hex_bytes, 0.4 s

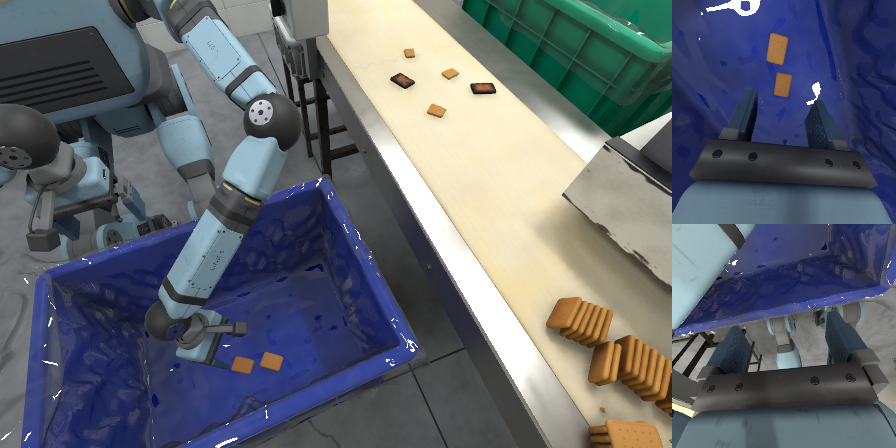R -393 443 310, 0 100 0, -94 0 -34, 94. L -269 758 176, 32 95 -7, -21 -1 -98, 60. Camera 1301, -3 84 55, 100 3 0

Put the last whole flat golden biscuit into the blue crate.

80080080080080080000097F7C93A38008008005B9
